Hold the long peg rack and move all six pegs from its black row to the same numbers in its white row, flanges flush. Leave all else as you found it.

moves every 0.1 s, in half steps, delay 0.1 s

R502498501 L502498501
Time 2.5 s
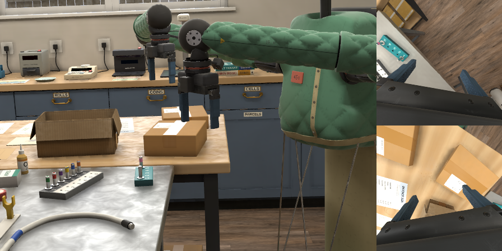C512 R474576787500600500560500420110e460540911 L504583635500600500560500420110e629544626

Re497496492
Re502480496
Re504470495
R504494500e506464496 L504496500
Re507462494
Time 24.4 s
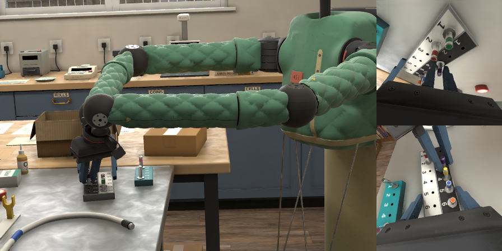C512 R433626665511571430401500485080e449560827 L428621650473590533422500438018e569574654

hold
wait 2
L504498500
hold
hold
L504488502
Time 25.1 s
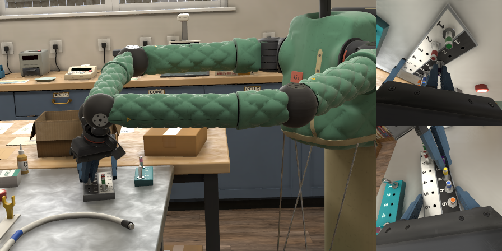C512 R433626666511571430401500484080e449560827 L428621650473590533422500438008e569574654

L504480502
L502468501
L505464502
L524476504
L546492505e525504478
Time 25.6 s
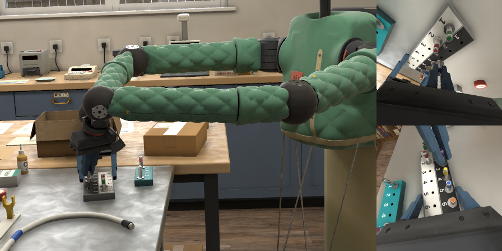C512 R433626665511571430401500484080e449560827 L428616650473591533422500438008e569572653

R504508500e504514477 L550500505500500500500e530512476
Re504512477 L540504505e517514488
L523508504
R502508501 L508508501
L501508503
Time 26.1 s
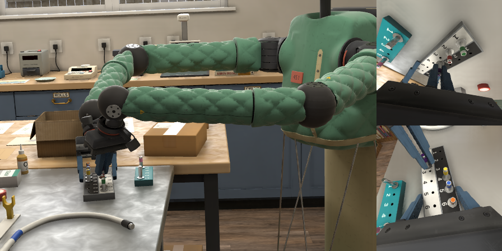C512 R433626666511571430401500485080e449559827 L437617651473591533422500437008e579573646

L501508503
hold
L504504500
hold
hold
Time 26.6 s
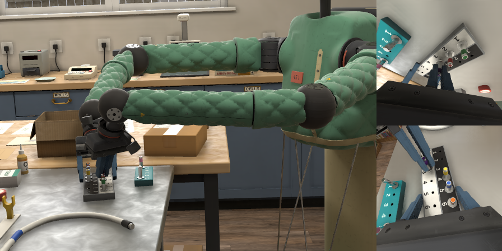C512 R433626665511571430401500485080e449559826 L437619651473591533422500437008e579574646

L502504501
L504512502
L504516502
L504516502
L502516501
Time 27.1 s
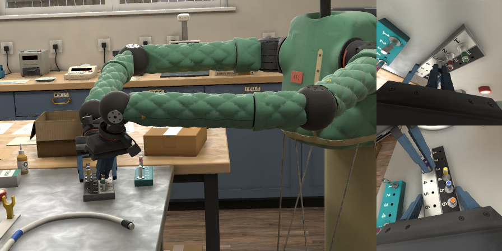C512 R433626665511571430401500485080e449559826 L437620651473590533422499437008e579575646

R502508501
hold
hold
L504508502500500500510
hold
hold
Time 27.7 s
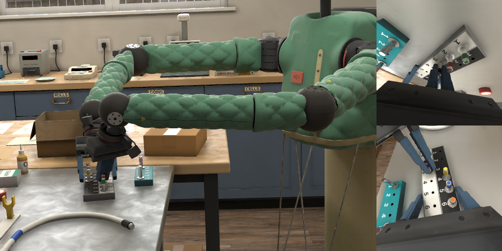C512 R433626665511571430401500485080e449559826 L437621651473590533422500438008e579576646

hold
L501480503
L499446502
L490430508
L474446519e452472533
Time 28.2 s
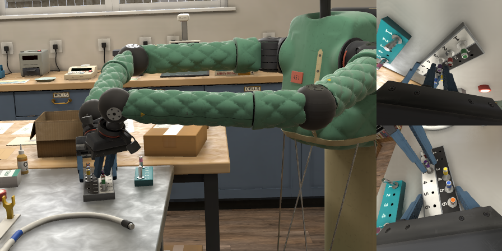C512 R433626665511571430401500485080e449559827 L437616651473590533422500438018e579575646

L461476528
L455498528
L463520523
L481544513
L496548505
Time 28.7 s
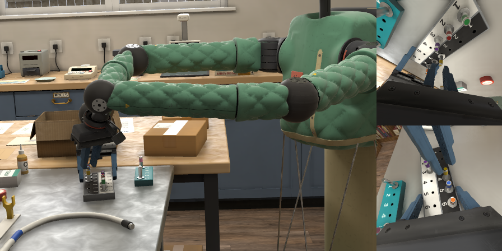C512 R433626665511571430401500485080e449559826 L427616657474591533422500438018e569572653

L502534501
R504508500 L503512499
hold
R502508501
L502496501498500499482
hold
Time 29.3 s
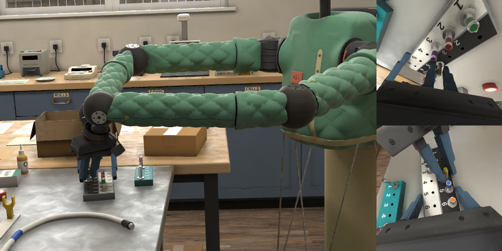C512 R433626665511571430401500485080e449559827 L427621657473590533422500438018e568575654

hold
hold
L504498502
hold
hold
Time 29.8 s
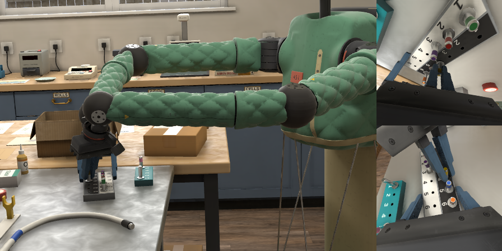C512 R433626665511571430401500485080e449559827 L427621657474591533422500438009e568575654

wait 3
L504488502
L504478502
L504468502
L505464502
L524476504e503494497
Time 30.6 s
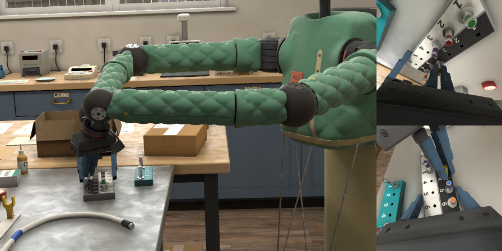C512 R433626666511571430401500485080e449559827 L427617657474591533422500438008e569573654

L544492505
L549500503
R503508499 L540504505502500501500
L524508504
R502508501 L509510504
